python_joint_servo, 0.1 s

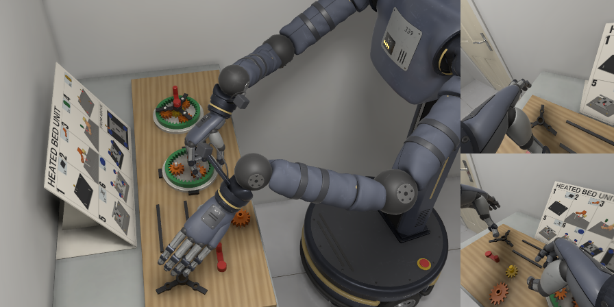R joints 57 0 -45 73 29 -70 57, 664 98 139, 0 47 -88, 100 0 0, 21, tips 15 22 124, 15 72 126, 6 43 74, -10 40 66, -21 39 60. L joints 60 27 -36 66 29 -70 64, 768 270 151, 27 -34 -90, -80 -61 0, 96, tips 15 36 106, 22 -130 107, 4 -131 108, -13 -131 104, -30 -124 85. Torso joints 681. Camera 886 908 1096, -22 -64 -73, -94 34 -1
right.servo_j([0.994, 0.002, -0.787, 1.271, 0.501, -1.227, 0.992])
right.gripper.move(0.021)
right.move_thumb(0.015, 0.022, 0.124)
right.move_index(0.015, 0.072, 0.126)
right.move_middle(0.006, 0.043, 0.074)
right.move_ring(-0.010, 0.040, 0.066)
right.move_little(-0.021, 0.039, 0.060)
left.servo_j([1.054, 0.466, -0.629, 1.145, 0.498, -1.215, 1.122])
left.gripper.move(0.096)
left.move_thumb(0.015, 0.036, 0.106)
left.move_index(0.022, -0.130, 0.107)
left.move_middle(0.004, -0.131, 0.108)
left.move_ring(-0.013, -0.131, 0.104)
left.move_little(-0.030, -0.124, 0.085)
torso.move(0.681)

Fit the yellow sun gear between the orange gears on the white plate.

right.servo_j([1.027, -0.055, -0.918, 1.172, 0.494, -1.128, 1.099])
right.move_index(0.015, 0.072, 0.125)
right.move_little(-0.022, 0.039, 0.060)
left.servo_j([1.066, 0.486, -0.597, 1.076, 0.516, -1.166, 1.101])
left.move_thumb(0.015, 0.037, 0.106)
left.move_ring(-0.012, -0.131, 0.104)
left.move_little(-0.031, -0.125, 0.084)
